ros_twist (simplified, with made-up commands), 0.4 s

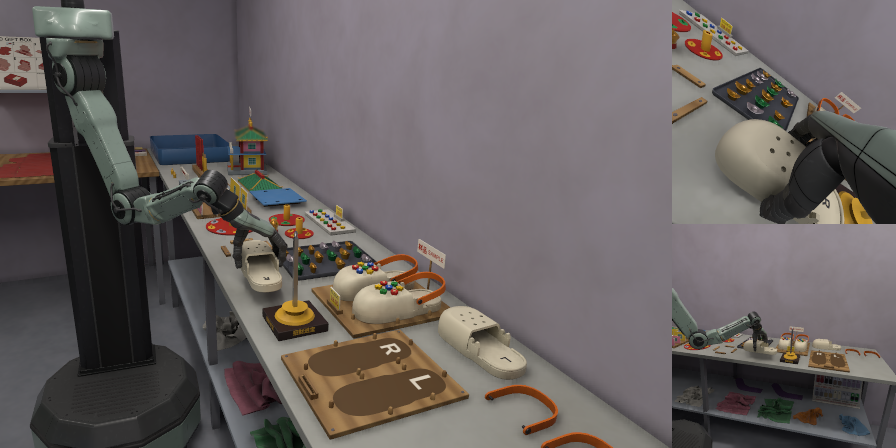R 466 437 81, 0 1 -100, -2 100 1, 89, tips 20 4 149, 27 112 150, 5 112 150, -16 111 145. Base. Camera 1804 154 667, -88 34 -33, 35 94 4

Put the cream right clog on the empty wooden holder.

twist: {linear: {x: 0.000, y: 0.000, z: 0.027}, angular: {x: 0.00, y: 0.00, z: 0.00}}
gripper: {position: 0.070}
thumb: {thumb_x: -0.002, thumb_y: 0.005, thumb_z: 0.000}
index: {index_x: 0.000, index_y: -0.006, index_z: -0.002}
middle: {middle_x: 0.000, middle_y: -0.011, middle_z: 0.000}
ring: {ring_x: 0.000, ring_y: -0.005, ring_z: -0.001}
cmd_vel: {linear: {x: 0.000, y: 0.000}, angular: {z: 0.000}}
